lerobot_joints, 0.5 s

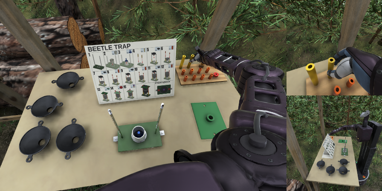R joints 55 62 -80 50 65 -17 80, 576 -536 82, 48 28 -83, 50 -87 0, 24, tips 13 22 105, 20 58 105, 5 59 105, -8 34 55, -18 32 50. Torso joints 664. Base. Camera 116 -30 631, 51 -20 -84, -37 -93 0
{"j1.pos": 54.9, "j2.pos": 61.8, "j3.pos": -79.9, "j4.pos": 49.9, "j5.pos": 64.7, "j6.pos": -16.7, "j7.pos": 80.2, "grip.pos": 29, "thumb_x.pos": 13.1, "thumb_y.pos": 22.3, "thumb_z.pos": 104.9, "index_x.pos": 19.9, "index_y.pos": 58.3, "index_z.pos": 105.4, "middle_x.pos": 5.2, "middle_y.pos": 58.5, "middle_z.pos": 105.2, "ring_x.pos": -8.4, "ring_y.pos": 33.9, "ring_z.pos": 55.3, "little_x.pos": -18.0, "little_y.pos": 32.5, "little_z.pos": 50.0, "t1.pos": 663.6, "forward.pos": 0.0, "left.pos": 0.0, "turn_left.pos": 0.0}

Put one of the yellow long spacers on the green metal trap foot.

{"j1.pos": 54.8, "j2.pos": 60.4, "j3.pos": -80.1, "j4.pos": 47.9, "j5.pos": 65.6, "j6.pos": -16.2, "j7.pos": 79.1, "grip.pos": 0, "thumb_x.pos": 12.7, "thumb_y.pos": 30.4, "thumb_z.pos": 105.0, "index_x.pos": 20.0, "index_y.pos": 48.0, "index_z.pos": 105.5, "middle_x.pos": 5.2, "middle_y.pos": 50.7, "middle_z.pos": 105.2, "ring_x.pos": -8.4, "ring_y.pos": 33.9, "ring_z.pos": 55.3, "little_x.pos": -17.3, "little_y.pos": 32.6, "little_z.pos": 49.3, "t1.pos": 663.6, "forward.pos": -0.1, "left.pos": 0.2, "turn_left.pos": 0.0}
